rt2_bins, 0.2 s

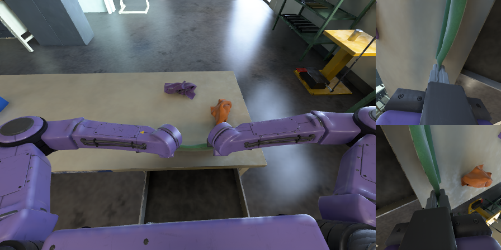R 404 -142 933, 40 -11 -91, 91 -3 40, 11. L 409 66 934, 40 9 -91, -91 3 -40, 5. Base. Head -3 54. Camera 123 -4 1476, 58 -3 -81, -5 -100 0

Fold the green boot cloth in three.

0 127 128 138 133 154 129 237 127 128 137 124 153 127 237 128 128 128 128 128
